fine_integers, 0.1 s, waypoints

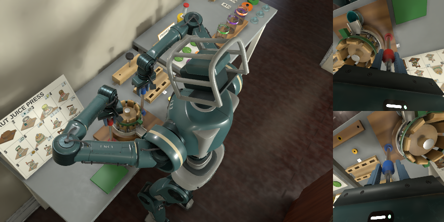R 363 -82 217, 1 -1 -100, 19 98 0, 40. L 363 153 218, 0 0 -100, 49 87 0, 29. Base. Camera -175 659 1395, 26 -50 -82, -80 -59 11
36267,-8243,21669,3005,31131,-96,4022,36270,15309,21760,7879,30391,-31,2928,0,0,0

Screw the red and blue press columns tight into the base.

36232,-8127,21723,-5168,30922,-50,4022,36277,15352,21573,14960,27514,-4,4028,-34,22,-5
